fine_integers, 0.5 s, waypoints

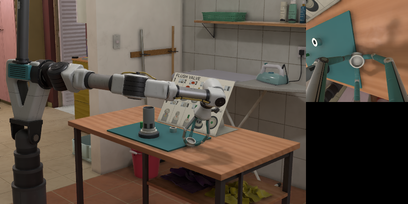R 401 -678 30, 10 41 -90, -78 -53 -33, 43, tips 0 -27 199, 25 14 199, -24 14 199. Base. Camera -1396 -1639 671, 82 53 -22, 55 -84 0
40127,-67808,2975,-24258,12070,1310,4308,0,-2709,19897,2486,1437,19916,-2420,1411,19915,0,0,0

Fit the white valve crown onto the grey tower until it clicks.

40230,-67486,4497,-24256,12067,1316,2596,0,-811,19324,73,56,19079,-37,-26,19085,-17,-3,1
